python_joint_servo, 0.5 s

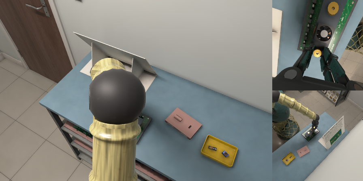R joints 147 -1 23 105 -17 -46 138, 692 -16 86, -1 -1 -100, -96 28 1, 29. Torso joints 523. Base. Camera 129 -306 997, 59 15 -79, 22 -98 -3
arm.servo_j([2.571, -0.012, 0.406, 1.838, -0.295, -0.801, 2.415])
arm.gripper.move(0.029)
torso.move(0.523)
base.move(0.000, 0.000, 0.000)

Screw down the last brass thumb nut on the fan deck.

arm.servo_j([2.458, 0.194, 0.614, 1.839, -0.667, -0.913, 1.588])
